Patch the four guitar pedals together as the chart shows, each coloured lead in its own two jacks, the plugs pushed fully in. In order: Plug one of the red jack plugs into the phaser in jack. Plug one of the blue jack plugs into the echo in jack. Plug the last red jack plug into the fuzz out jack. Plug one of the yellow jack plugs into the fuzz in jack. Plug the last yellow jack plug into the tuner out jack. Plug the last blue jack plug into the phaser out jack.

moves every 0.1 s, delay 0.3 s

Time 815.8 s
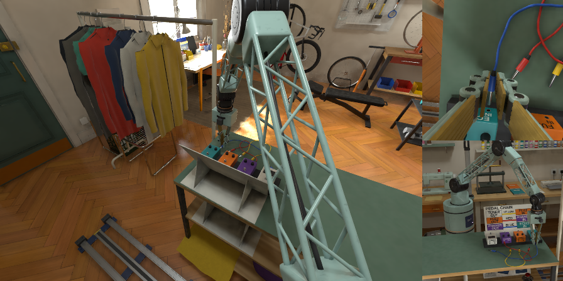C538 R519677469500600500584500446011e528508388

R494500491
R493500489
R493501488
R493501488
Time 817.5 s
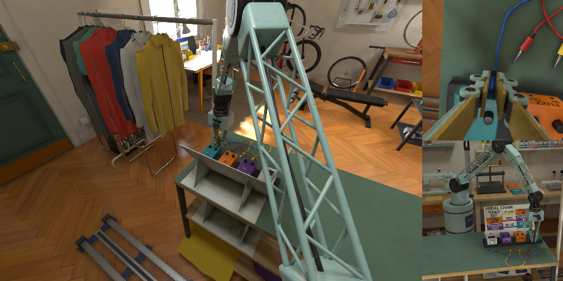C538 R514677461500600500584499446011e525504384

hold
hold
R501495500
R502486500
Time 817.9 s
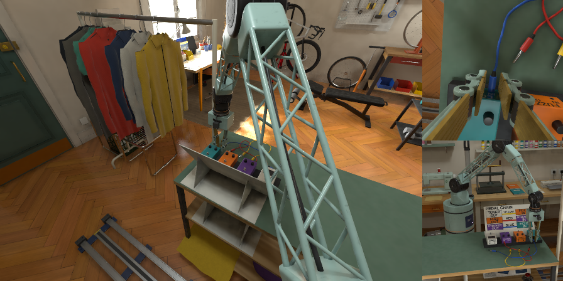C538 R514677461500600500584499446025e525504385

R508480503500504500500
R518482507500511500500
R528490510500517501500
R533497512500519501500
R534502512500518500500
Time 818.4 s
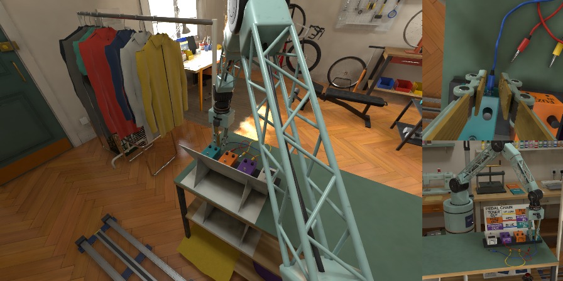C538 R516671462501600500582500443025e528500382

R533508512500518499500
R527512510500516499500
R519513507500513499500
R510511503500509499500
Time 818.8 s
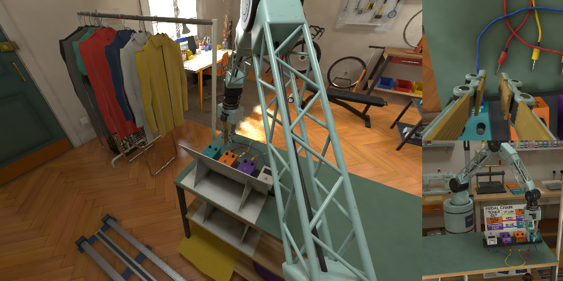C538 R529670466500600500565500424025e536502385

R505506501
hold
hold
hold
